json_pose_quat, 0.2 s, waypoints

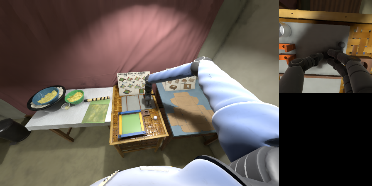R 819 -217 33, 0 0 -100, -100 1 0, 11, tips 0 -18 176, 15 16 178, -15 15 178. Base. Camera 139 -19 936, 69 -11 -72, -16 -99 0
{"arm": {"position": [0.819, -0.217, 0.033], "rotation": [0.000, -0.702, 0.712, 0.001], "gripper": 0.011, "thumb": [0.000, -0.018, 0.176], "index": [0.015, 0.016, 0.178], "middle": [-0.015, 0.015, 0.178]}, "base": [0.000, 0.000, 0.000]}

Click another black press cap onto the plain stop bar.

{"arm": {"position": [0.820, -0.217, 0.034], "rotation": [0.003, -0.703, 0.711, -0.002], "gripper": 0.000, "thumb": [0.000, -0.010, 0.173], "index": [0.015, 0.009, 0.176], "middle": [-0.015, 0.008, 0.176]}}
